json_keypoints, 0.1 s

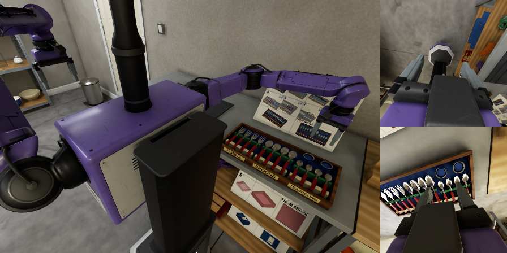R -334 -571 1023, -1 0 -100, -99 10 1, 61. L 523 39 1182, 0 0 -100, 0 -100 0, 94. Base. Camera -304 209 1486, 52 -60 -60, -74 -67 3
{"right": {"points": [-333.5, -570.1, 1143.2, -294.3, -574.8, 1022.9, -374.5, -566.4, 1023.4]}, "left": {"points": [522.4, 38.7, 1302.1, 522.6, -18.3, 1182.1, 522.6, 95.7, 1182.1]}, "base": [0.0, 0.0, 0.000]}

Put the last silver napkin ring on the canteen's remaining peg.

{"right": {"points": [-269.2, -562.7, 1144.1, -228.8, -566.7, 1024.2, -309.0, -558.4, 1024.0]}, "left": {"points": [522.8, 38.6, 1302.1, 522.8, -18.4, 1182.1, 522.8, 95.6, 1182.1]}}
